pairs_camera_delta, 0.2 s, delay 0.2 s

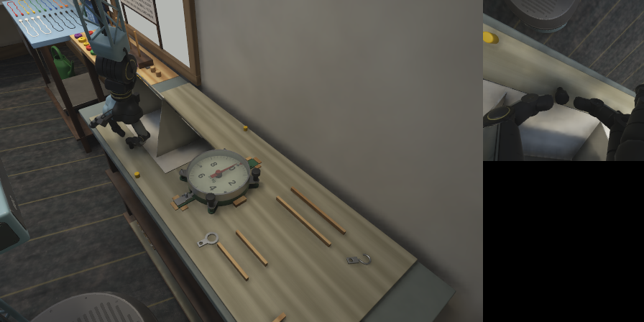R -380 -76 1043, -15 66 74, -87 -45 22, 33, tips 0 -29 158, 30 124 157, 0 27 160, -30 122 159. Camera 722, 1 -72 -69

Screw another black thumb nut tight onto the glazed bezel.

position x=+0 y=+4 z=+4 rotation rx=+0.1 ry=+0.1 rz=+0.0 grip=-3 thumb thumb_x=+0 thumb_y=+3 thumb_z=+0 index index_x=+0 index_y=+0 index_z=+0 middle middle_x=+0 middle_y=-2 middle_z=+0 ring ring_x=+0 ring_y=+2 ring_z=-2
